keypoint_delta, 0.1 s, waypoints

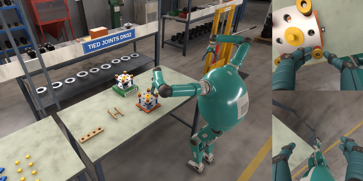R 751 891 1823, 1 100 0, 100 -1 -3, 121, tips 0 -70 145, 12 68 146, -12 68 147. L 139 970 1333, 0 100 1, 92 -1 39, 31, tips 0 24 145, 12 -24 147, -12 -23 146. Base. Camera 1111, -3 57 82, 100 5 0

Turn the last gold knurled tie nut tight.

R500500500505500498496500502t500499500i500500500m500500500 L499500501478500530524500470t500501501i500500500m500499500 B500500500
